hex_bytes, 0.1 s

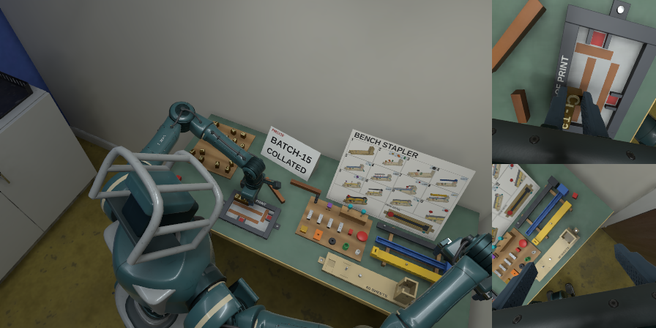R 512 819 274, 25 96 14, 48 1 -88, 110. L 34 1147 664, 1 100 0, -44 0 -90, 21. Base. Camera 1203, 1 81 59, 100 -1 0

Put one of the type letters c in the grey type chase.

8008008008008008000007F77FA841800800800FFF800800800
